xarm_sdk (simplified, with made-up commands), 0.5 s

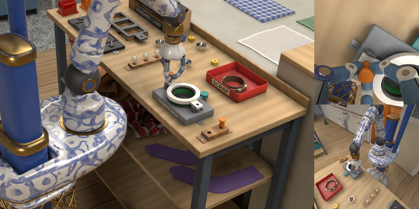R 438 -10 87, 3 2 -100, -14 -99 -3, 9, tips 0 -14 145, 11 6 144, -10 6 144. Base. Camera -722 -1158 1099, 57 59 -57, 74 -67 5
arm.set_servo_cartesian([437.5, -10.5, 86.7, -178.5, -1.6, -7.9])
arm.set_gripper_position(56)
arm.move_thumb(0.0, -14.2, 145.0)
arm.move_index(10.6, 6.4, 144.3)
arm.move_middle(-9.8, 6.1, 144.2)
base.move(0.0, 0.0, 0.0)

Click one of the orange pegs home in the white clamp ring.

arm.set_servo_cartesian([437.4, -10.3, 63.6, -178.6, -1.5, -7.9])
arm.set_gripper_position(38)
arm.move_thumb(0.0, 4.7, 133.5)
arm.move_index(-12.5, -6.7, 127.0)
arm.move_middle(13.4, -7.0, 126.9)
